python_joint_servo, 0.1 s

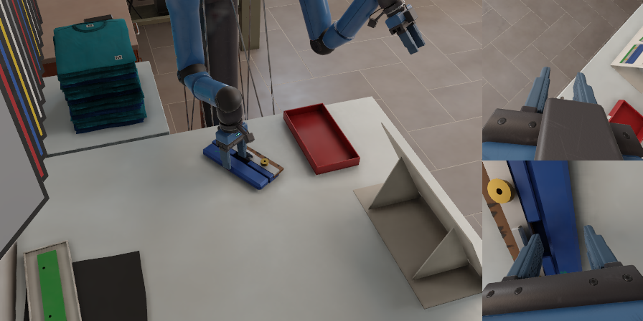R joints 5 -1 116 1 -110 158, 438 -242 47, 11 2 -99, 31 -95 2, 61. L joints 20 16 138 0 -109 0, 515 374 299, 66 24 -71, 34 -94 0, 37. Torso joints 624. Camera 1445 -810 1186, -61 36 -70, 51 86 0
right.servo_j([0.089, -0.011, 2.030, 0.026, -1.915, 2.751])
right.gripper.move(0.061)
left.servo_j([0.347, 0.274, 2.414, -0.005, -1.906, 0.000])
left.gripper.move(0.037)
torso.move(0.624)

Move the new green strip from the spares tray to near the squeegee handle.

right.servo_j([0.138, -0.008, 2.123, 0.044, -1.950, 2.720])
left.servo_j([0.346, 0.274, 2.415, -0.006, -1.907, 0.000])
